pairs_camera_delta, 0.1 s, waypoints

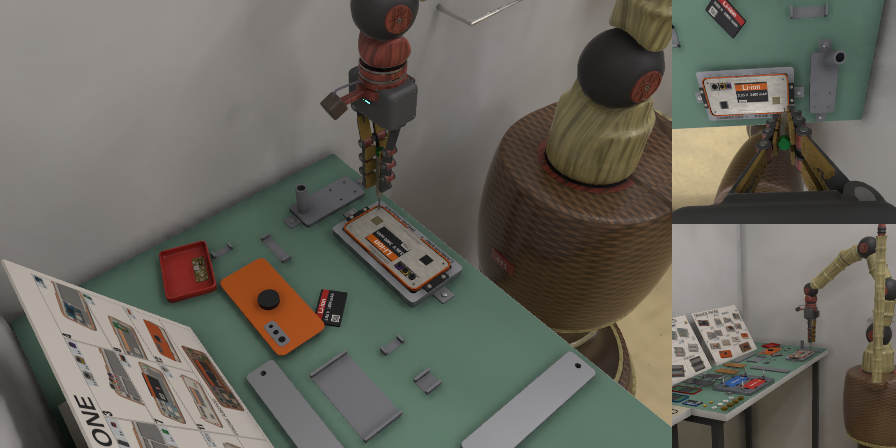R 68 -73 931, 3 69 72, -60 -56 57, 10. Base. Camera 1567, -4 -69 -72

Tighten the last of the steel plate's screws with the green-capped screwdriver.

position x=-1 y=-3 z=-4 rotation rx=-0.8 ry=-4.8 rz=-5.1 grip=-10 | base forward=+0 left=-1 turn_left=+0.0
